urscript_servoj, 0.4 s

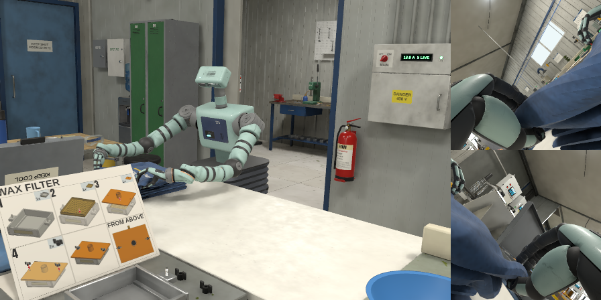R joints 61 27 -9 49 118 -50 -61, 754 -148 889, 50 55 -68, 46 49 74, 19, tips 13 24 104, 18 55 105, 4 56 105. L joints 57 25 0 54 110 -54 -57, 743 164 882, 50 -53 -68, -47 50 -73, 20, tips 13 -23 104, 18 -56 105, 3 -55 105. Torso joints 175. Base. Camera 1838 1620 1386, -73 -66 -19, -67 74 3
servoj([1.0716, 0.4682, -0.1531, 0.8544, 2.0623, -0.8757, -1.0700]) # right
rq_move(194) # right
set_thumb([0.013, 0.024, 0.104]) # right
set_index([0.018, 0.055, 0.105]) # right
set_middle([0.004, 0.056, 0.105]) # right
servoj([1.0023, 0.4295, -0.0084, 0.9409, 1.9118, -0.9459, -0.9948]) # left
rq_move(191) # left
set_thumb([0.013, -0.023, 0.104]) # left
set_index([0.018, -0.056, 0.105]) # left
set_middle([0.003, -0.055, 0.105]) # left
set_torso([0.175])
set_base([0.000, 0.000, 0.0000])

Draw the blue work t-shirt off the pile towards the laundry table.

servoj([1.0482, 0.4786, -0.1656, 0.9086, 2.0435, -0.8569, -1.0359]) # right
rq_move(173) # right
set_thumb([0.013, 0.021, 0.104]) # right
set_index([0.018, 0.058, 0.105]) # right
set_middle([0.004, 0.059, 0.105]) # right
servoj([0.9970, 0.4395, -0.0027, 0.9450, 1.9207, -0.9578, -0.9916]) # left
rq_move(171) # left
set_thumb([0.013, -0.019, 0.104]) # left
set_index([0.018, -0.059, 0.105]) # left
set_middle([0.003, -0.059, 0.105]) # left
